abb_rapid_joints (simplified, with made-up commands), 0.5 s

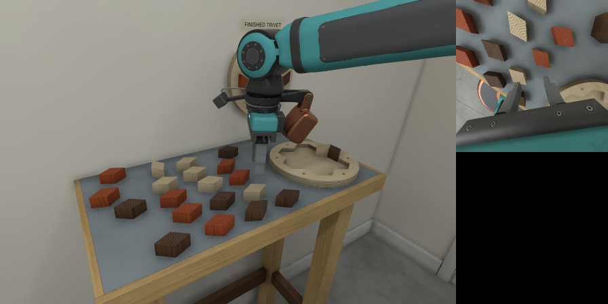R joints -34 -16 119 -1 77 141, 416 237 70, 0 -1 -100, 95 -30 1, 45. Camera -51 461 342, 85 -28 -44, -30 -95 2
MoveAbsJ [-34.0,-15.8,118.9,-0.5,76.8,141.4], v10, fine, tool0;
g_MoveTo 44.8;

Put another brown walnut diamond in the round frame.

MoveAbsJ [-45.8,-12.7,117.3,0.0,75.7,153.8], v200, fine, tool0;
